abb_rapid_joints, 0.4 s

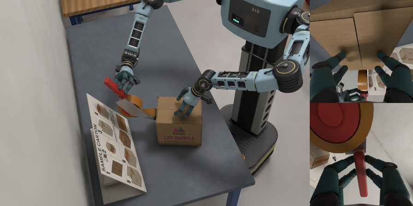R joints 78 53 -117 72 -114 -41 152, 666 -256 1061, 80 61 0, -47 61 64, 15, tips 18 -19 131, 19 13 130, -19 16 130, -19 -15 130. L joints 89 22 -110 94 75 -41 -67, 511 -39 980, 28 -41 -87, 83 56 0, 69, tips 19 43 130, 19 -42 131, -19 -41 131, -19 41 131. Torso joints 807. Base. Camera 1219 618 2192, -41 -49 -77, -70 71 -7
T_ROB_R: MoveAbsJ [77.8,53.0,-117.2,71.6,-113.9,-41.2,152.3], vmax, fine, tool0;
T_ROB_R: g_MoveTo 15.1;
T_ROB_R: Set_thumb [17.6,-18.5,130.5];
T_ROB_R: Set_index [18.6,12.8,129.6];
T_ROB_R: Set_middle [-18.6,16.0,130.0];
T_ROB_R: Set_ring [-18.6,-15.4,130.2];
T_ROB_L: MoveAbsJ [89.0,22.4,-110.5,94.0,75.0,-40.8,-66.7], vmax, fine, tool0;
T_ROB_L: g_MoveTo 68.6;
T_ROB_L: Set_thumb [19.0,42.9,130.5];
T_ROB_L: Set_index [18.6,-41.9,131.0];
T_ROB_L: Set_middle [-18.6,-41.5,131.2];
T_ROB_L: Set_ring [-18.6,41.5,130.5];
Set_torso [807.5];
Set_base [0.0,0.0,0.0];

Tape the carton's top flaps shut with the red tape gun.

T_ROB_R: MoveAbsJ [82.3,56.2,-117.4,77.1,-114.5,-37.3,155.6], vmax, fine, tool0;
T_ROB_R: g_MoveTo 0.2;
T_ROB_R: Set_thumb [18.3,7.1,118.8];
T_ROB_R: Set_index [17.6,-19.6,108.4];
T_ROB_R: Set_middle [-19.6,-19.0,109.0];
T_ROB_R: Set_ring [-19.6,20.6,107.2];
T_ROB_L: MoveAbsJ [88.4,22.4,-110.8,93.8,74.3,-40.3,-66.3], vmax, fine, tool0;
T_ROB_L: g_MoveTo 77.7;
T_ROB_L: Set_thumb [19.7,46.3,130.3];
T_ROB_L: Set_index [18.6,-47.4,131.2];
T_ROB_L: Set_middle [-18.6,-41.9,131.2];
T_ROB_L: Set_ring [-18.6,41.9,130.5];
Set_base [0.0,0.1,0.0];
